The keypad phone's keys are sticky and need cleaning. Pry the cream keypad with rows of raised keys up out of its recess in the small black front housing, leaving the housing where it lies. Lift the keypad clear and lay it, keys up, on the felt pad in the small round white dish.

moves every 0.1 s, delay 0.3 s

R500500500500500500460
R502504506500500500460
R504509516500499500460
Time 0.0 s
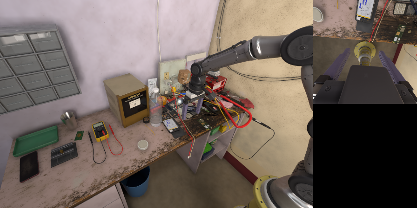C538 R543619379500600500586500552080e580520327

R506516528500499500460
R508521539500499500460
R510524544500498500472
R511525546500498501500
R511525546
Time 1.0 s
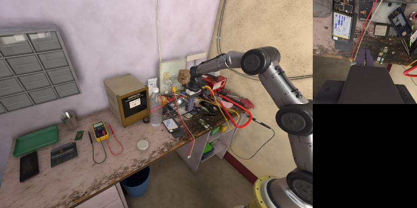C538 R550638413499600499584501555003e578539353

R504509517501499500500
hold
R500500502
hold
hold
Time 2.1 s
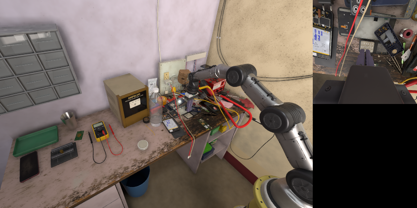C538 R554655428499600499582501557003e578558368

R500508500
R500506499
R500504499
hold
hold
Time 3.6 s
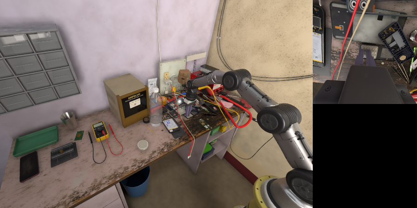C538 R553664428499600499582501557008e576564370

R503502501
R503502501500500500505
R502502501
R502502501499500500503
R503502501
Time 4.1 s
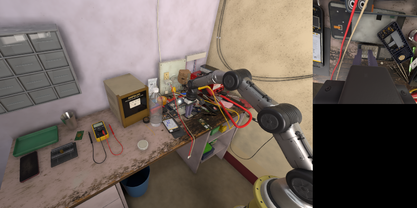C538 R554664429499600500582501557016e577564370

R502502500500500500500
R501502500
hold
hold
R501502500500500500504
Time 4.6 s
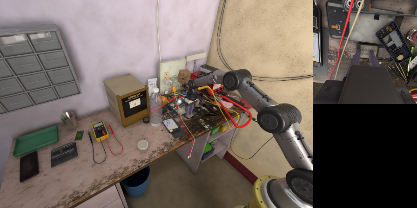C538 R555664429499600500582501557022e577564371

R502502501500500500508
hold
R502502501
hold
hold
hold
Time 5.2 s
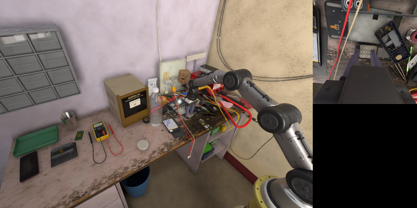C538 R555664430500600500582500557030e578564371

R501502500500500500503
hold
R501502500
hold
hold
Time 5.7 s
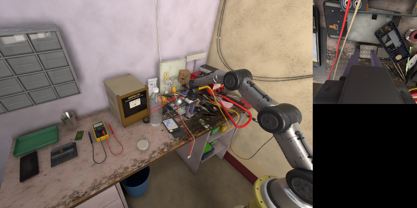C538 R556664430500600500582500557033e578564371

hold
hold
R500499500
R500496500
R505496500
R509498500500500500518
R507500500
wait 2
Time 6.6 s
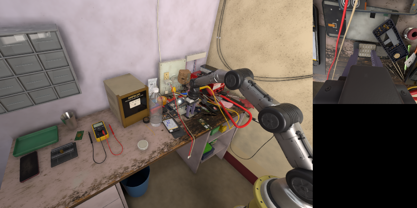C538 R558663430500600500582500557033e579563371

hold
R500503500
R500505500
hold
hold
R500500501
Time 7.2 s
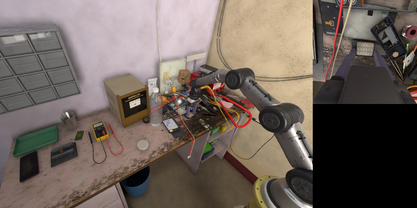C538 R559664430500600500582500557051e579563371

hold
R500500500500500500497
hold
R500500500500500500497
hold
R500500500500500500497
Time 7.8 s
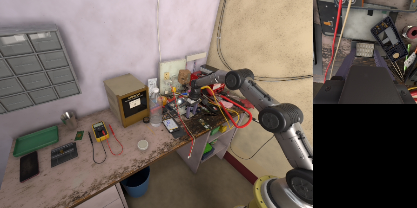C538 R559664430500600500582500557048e579564371

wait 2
R501498500496500506500
R501494500493500511500
R500489500495500508500
R499485500
R499476499500500499500
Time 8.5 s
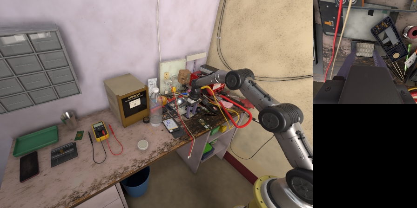C538 R559664430496600497582505557046e581564372

R497469496
R489466487501500498500
R480471476501500497500
R474483468502500497500
R470494464
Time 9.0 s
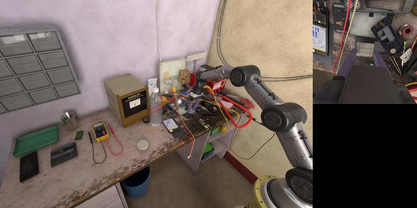C538 R558653429490599493582512556046e583559370

R468499463501500498500
R468500463501500497500
R469500463501500498500
R469500462501500498500
R468500463501500498500
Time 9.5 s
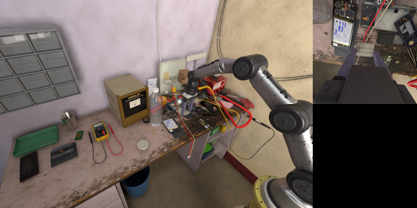C538 R544645412495600497582506556046e575545357

R467500464501500498500
R465500466
R461499470
R458500474500500500500
R456500477
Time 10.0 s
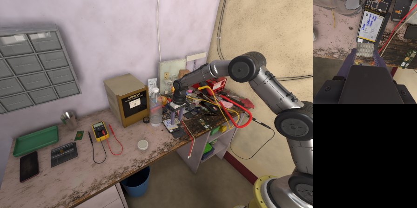C538 R526645391500600499583501556046e564541345

R455500478
R455500479
R455500480
R456501480
R464500484
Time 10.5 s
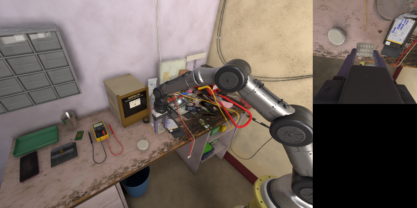C538 R503645377500600500582500557046e551544337

R475500489
R487500494
hold
hold
R500500501
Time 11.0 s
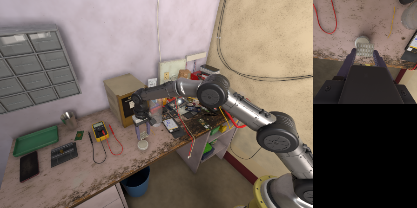C538 R482645368500600500583500557046e539553333

R500503500
R501516499
R503529497
R504530496
R502523497
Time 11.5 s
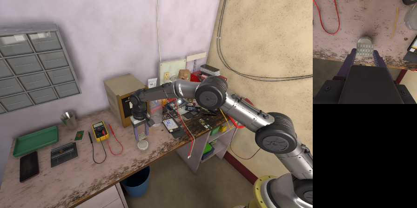C538 R481646367500600500582500557046e539554333

R501515498
R501509499
R500505500
R500503500
hold
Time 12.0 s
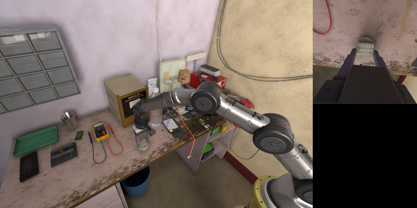C538 R483659366500600500582500557046e537559334

hold
R500500500500500500512
hold
hold
hold
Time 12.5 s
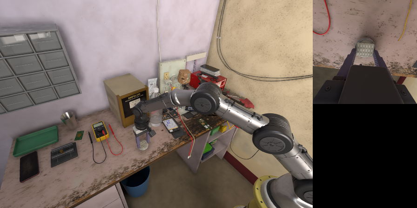C538 R483660366500600500582500557048e536560334

R500499500500500500522
R500493500
R500485500
R500478501
R500474500
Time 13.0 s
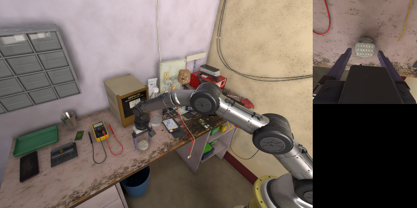C538 R483659366500600500582500557079e537560334

R500472500
R500472500
R500472500
R500474500
R500485500
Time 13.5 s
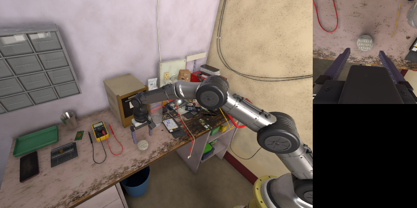C538 R482646366500600500582500557080e539553332

R500495500
hold
hold
hold
hold
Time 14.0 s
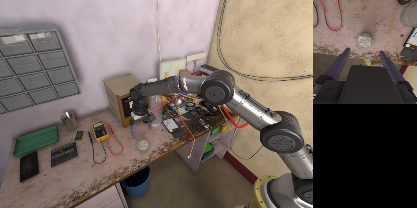C538 R483637366500600500582500557080e541549331

hold
hold
hold
hold
hold
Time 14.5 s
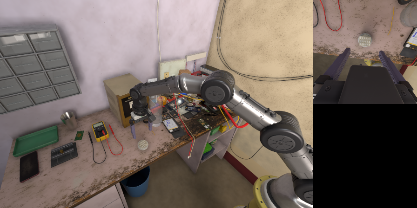C538 R483637366500600500582500557080e541549331

hold
hold
hold
hold
hold
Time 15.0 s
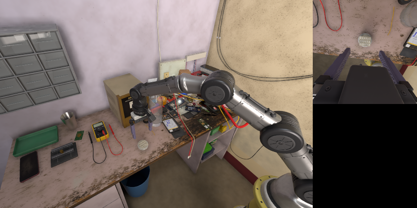C538 R483637366500600500582500557080e541549331

done
